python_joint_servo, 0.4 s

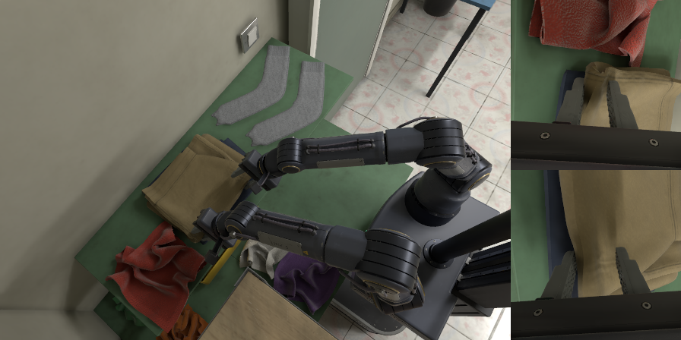R joints -64 53 -37 72 13 35 -65, 557 193 1171, 55 34 -76, 81 0 58, 42. L joints -39 21 -56 97 -27 29 100, 557 385 1170, 55 34 -76, 81 0 59, 24. Torso joints 593. Base. Camera 242 409 2070, 31 -27 -91, -80 -59 -10
right.servo_j([-1.125, 0.918, -0.648, 1.253, 0.234, 0.610, -1.138])
right.gripper.move(0.042)
left.servo_j([-0.674, 0.360, -0.976, 1.687, -0.469, 0.508, 1.745])
left.gripper.move(0.024)
torso.move(0.593)
base.move(0.000, 0.000, 0.000)

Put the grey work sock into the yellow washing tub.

right.servo_j([-1.178, 0.870, -0.666, 1.276, 0.218, 0.665, -1.103])
right.gripper.move(0.047)
left.servo_j([-0.781, 0.281, -1.036, 1.704, -0.533, 0.605, 1.767])
left.gripper.move(0.050)
